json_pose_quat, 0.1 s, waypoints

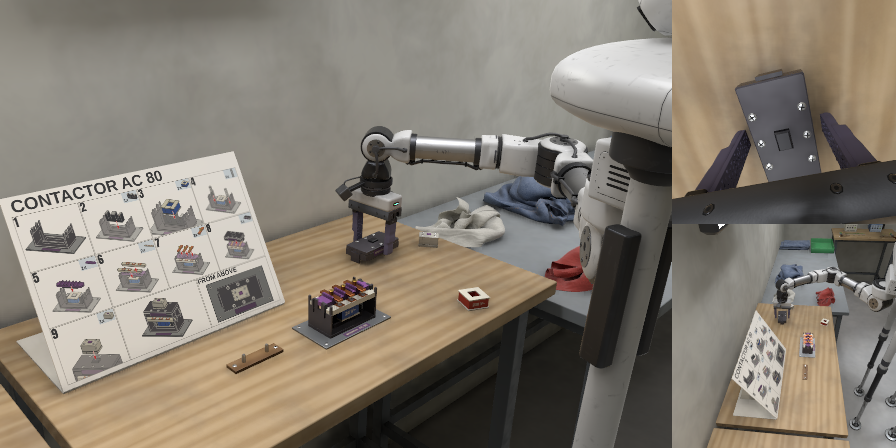R 803 75 888, 1 1 -100, 94 33 1, 76. Base. Camera -334 789 1465, 82 -44 -37, -47 -88 2
{"arm": {"position": [0.803, 0.075, 0.888], "rotation": [0.000, 0.579, 0.815, 0.004], "gripper": 0.076}, "base": [0.000, 0.000, 0.000]}

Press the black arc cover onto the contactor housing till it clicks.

{"arm": {"position": [0.803, 0.076, 0.887], "rotation": [0.001, 0.579, 0.815, 0.000], "gripper": 0.046}}
